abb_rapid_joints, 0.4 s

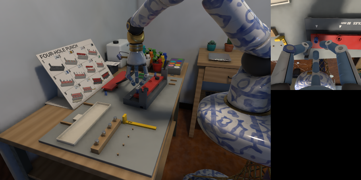R joints -37 44 -61 102 45 64 86, 511 -36 128, -3 5 -100, -60 -80 -2, 22, tips 0 -19 147, 17 9 147, -16 10 147. Torso joints 521. Base. Camera 261 649 453, 32 -83 -45, -94 -34 -3
MoveAbsJ [-37.2,43.9,-61.1,102.4,45.1,64.2,86.3], vmax, fine, tool0;
g_MoveTo 22.2;
Set_thumb [0.0,-18.9,146.8];
Set_index [17.0,9.5,146.8];
Set_middle [-16.4,9.5,146.7];
Set_torso [520.8];
Set_base [0.0,0.0,0.0];

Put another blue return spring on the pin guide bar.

MoveAbsJ [-37.2,43.9,-61.1,102.4,45.1,64.3,86.4], vmax, fine, tool0;
g_MoveTo 22.6;
Set_thumb [0.0,-19.3,147.0];
Set_index [16.9,9.3,146.9];
Set_middle [-16.7,9.3,147.0];
Set_base [31.9,-59.5,-0.1];
